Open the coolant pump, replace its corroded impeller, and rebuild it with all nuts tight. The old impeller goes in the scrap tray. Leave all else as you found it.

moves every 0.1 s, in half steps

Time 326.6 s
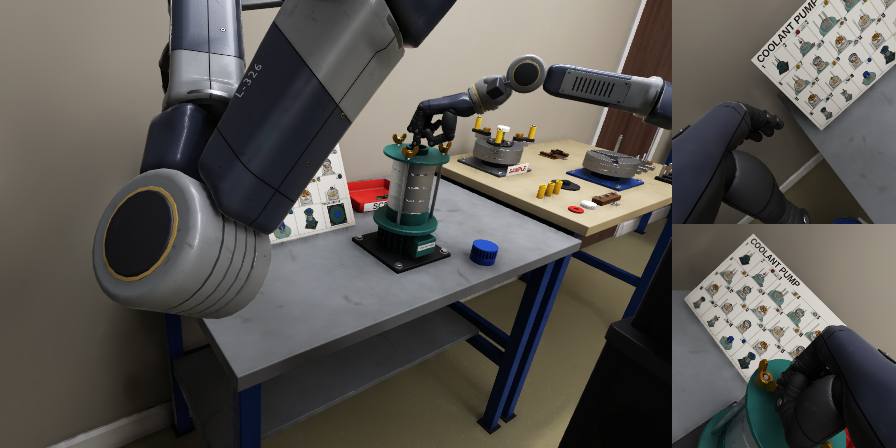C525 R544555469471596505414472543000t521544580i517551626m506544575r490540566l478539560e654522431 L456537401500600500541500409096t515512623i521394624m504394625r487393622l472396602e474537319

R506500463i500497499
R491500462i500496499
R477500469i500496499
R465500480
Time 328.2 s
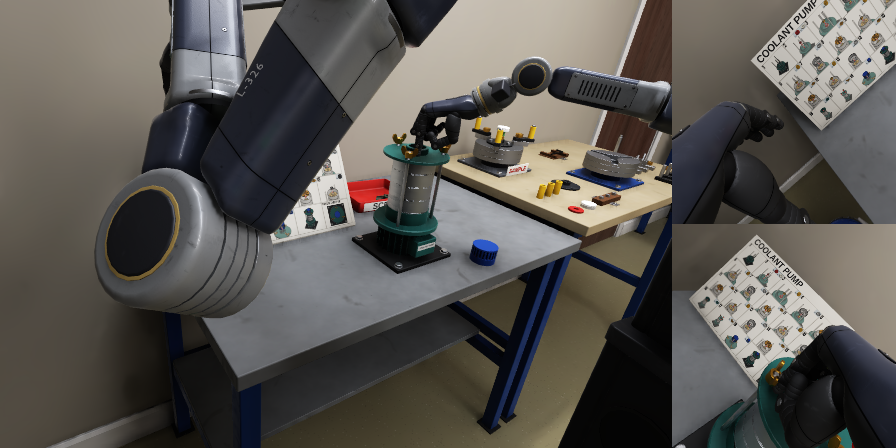C525 R545556465472596505414472543000t521544580i516552626m506544575r490540566l478539560e655524427 L456536401500600500541500409096t515512623i521394624m504394625r487393622l472396602e474537319

R475498470i500499500
R465500480
R461500498i500499500
R465498516
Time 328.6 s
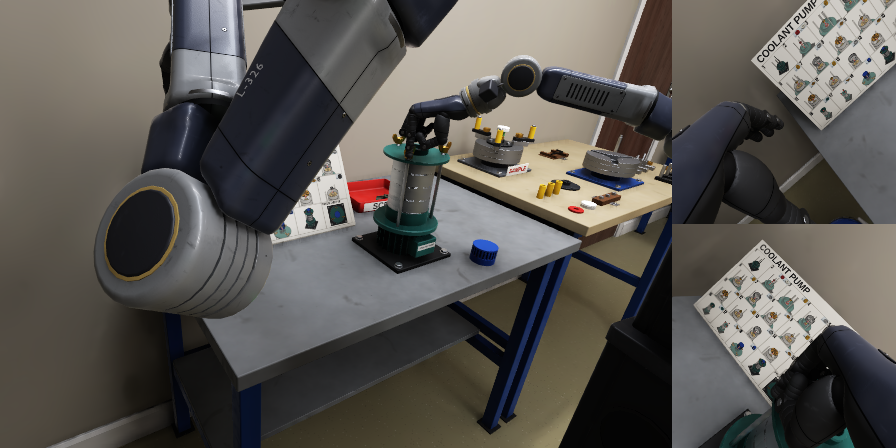C525 R539556463472596504414473543000t521544580i517547624m506544575r490540566l478539560e650527429 L456536401500600500541500409096t515512623i521394624m504394625r487393622l472396602e474537319

R479498529
R493500535i499503501
R511500535i499505502
R529500530e520482503
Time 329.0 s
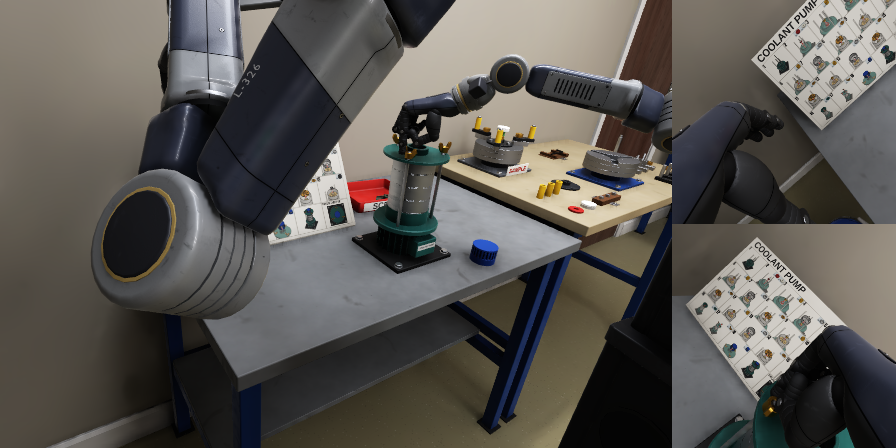C525 R537556470472596504414473543000t521544580i517548625m506544575r490540566l478539560e648525434 L456537401500600500541500409096t515512623i521394624m504394625r487393622l472396602e474537319

R540500517e529484492
R542500499i500501500e532490479
R536498482i500499500e527498475
R526500468e522506473
